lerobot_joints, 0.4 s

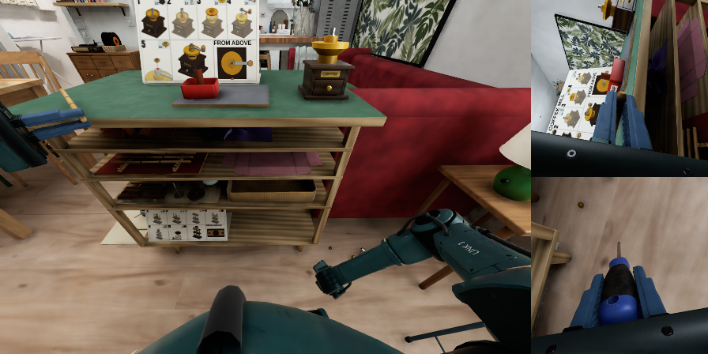R joints 54 38 -126 89 -158 62 -11, 343 -307 259, 30 -36 -88, -92 -36 -16, 32. L joints 27 49 10 106 -65 63 -128, 487 270 879, 51 -86 0, 0 0 -100, 9. Torso joints 69. Base. Head -10 40. Camera 113 -15 1007, 75 -13 -64, -17 -98 0
{"right_j1.pos": 53.6, "right_j2.pos": 38.2, "right_j3.pos": -125.6, "right_j4.pos": 89.1, "right_j5.pos": -158.3, "right_j6.pos": 61.5, "right_j7.pos": -11.1, "right_grip.pos": 30, "left_j1.pos": 27.4, "left_j2.pos": 48.8, "left_j3.pos": 9.8, "left_j4.pos": 106.2, "left_j5.pos": -64.7, "left_j6.pos": 63.4, "left_j7.pos": -127.6, "left_grip.pos": 8, "t1.pos": 69.4, "forward.pos": 0.0, "left.pos": 0.0, "turn_left.pos": 0.0, "pan.pos": -9.9, "tilt.pos": 40.1}

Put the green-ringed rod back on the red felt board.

{"right_j1.pos": 53.6, "right_j2.pos": 38.1, "right_j3.pos": -125.6, "right_j4.pos": 89.1, "right_j5.pos": -158.3, "right_j6.pos": 61.6, "right_j7.pos": -11.0, "right_grip.pos": 0, "left_j1.pos": 15.0, "left_j2.pos": 54.5, "left_j3.pos": 13.9, "left_j4.pos": 123.2, "left_j5.pos": -85.8, "left_j6.pos": 44.6, "left_j7.pos": -106.0, "left_grip.pos": 0, "t1.pos": 69.4, "forward.pos": 0.0, "left.pos": 0.1, "turn_left.pos": 0.0, "pan.pos": -9.9, "tilt.pos": 40.1}
